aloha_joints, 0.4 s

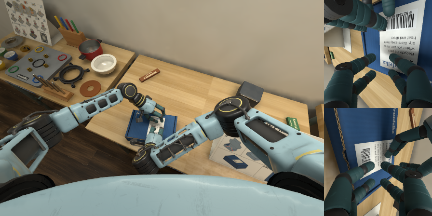R joints 56 0 -120 102 14 -103 131, 335 19 116, 71 -14 -69, 68 -14 72, 10, tips 19 -13 131, 19 12 131, -19 12 131, -19 -13 131. L joints 42 30 -70 82 89 -60 -71, 418 5 113, -18 -62 -77, 21 74 -64, 23, tips 17 28 135, 19 -11 131, -19 -11 131, -19 29 136. Torso joints 875. Base. Head 0 60. Camera 120 0 737, 49 0 -87, -1 -100 0
[0.740, 0.515, -1.226, 1.428, 1.556, -1.051, -1.245, 0.21, 0.017, 0.028, 0.135, 0.019, -0.011, 0.131, -0.019, -0.011, 0.131, -0.019, 0.029, 0.136, 0.982, 0.001, -2.100, 1.774, 0.238, -1.798, 2.278, 0.09, 0.019, -0.013, 0.131, 0.019, 0.012, 0.131, -0.019, 0.012, 0.131, -0.019, -0.013, 0.131, 0.875, 0.000, 0.000, 0.000, -0.008, 1.055]

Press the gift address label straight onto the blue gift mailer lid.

[0.742, 0.519, -1.225, 1.432, 1.557, -1.056, -1.243, 0.00, 0.019, 0.002, 0.126, 0.019, 0.006, 0.123, -0.019, 0.006, 0.123, -0.019, -0.008, 0.122, 0.980, -0.001, -2.102, 1.772, 0.237, -1.800, 2.280, 0.09, 0.019, -0.013, 0.131, 0.019, 0.013, 0.131, -0.019, 0.013, 0.131, -0.019, -0.013, 0.131, 0.875, 0.000, 0.000, 0.000, -0.009, 1.055]
